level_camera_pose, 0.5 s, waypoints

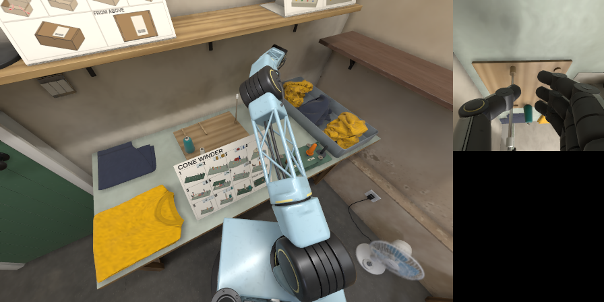R 155 652 831, -39 86 -32, 49 -11 -87, 25, tips 0 -25 176, 30 24 178, 0 23 178, -30 23 178. Base. Camera 1596, 0 81 59, 100 0 0
R539663458461586468549489413025t500500500i500500500m500500500r500500500 B500500500

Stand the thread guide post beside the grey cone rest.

R528664462456583466547489413025
